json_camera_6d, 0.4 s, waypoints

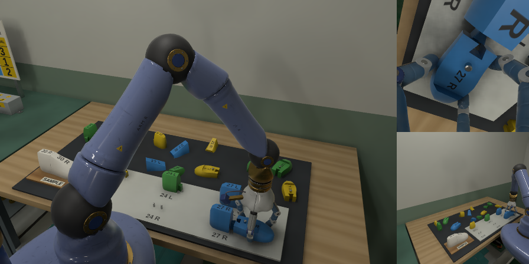R 158 267 894, -1 86 52, 36 -48 80, 69, tips 0 -44 147, 36 22 146, -35 21 146. Base. Camera 731, 0 -85 -52
{"arm": {"position": [0.158, 0.267, 0.894], "rotation": [-0.933, -0.191, 0.305, 0.360, -0.481, 0.799], "gripper": 0.069, "thumb": [0.000, -0.044, 0.147], "index": [0.036, 0.022, 0.146], "middle": [-0.035, 0.021, 0.146]}, "base": [0.000, 0.000, 0.000]}

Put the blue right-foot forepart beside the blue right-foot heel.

{"arm": {"position": [0.157, 0.229, 0.871], "rotation": [-0.933, -0.191, 0.305, 0.360, -0.481, 0.799], "gripper": 0.054, "thumb": [0.000, -0.038, 0.146], "index": [0.032, 0.018, 0.145], "middle": [-0.031, 0.017, 0.145]}, "base": [0.000, 0.000, 0.000]}
